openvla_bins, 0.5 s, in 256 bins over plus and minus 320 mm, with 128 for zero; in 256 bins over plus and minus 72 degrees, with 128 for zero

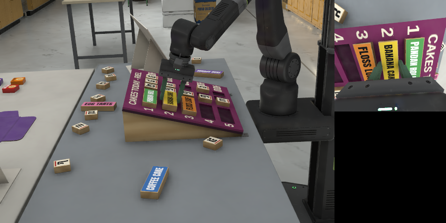R 10 -46 1476, -21 90 37, -98 -20 -8, 45. Base. Camera 1424, -5 -93 -38

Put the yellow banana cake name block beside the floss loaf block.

128 130 129 128 128 128 130 128 128 128
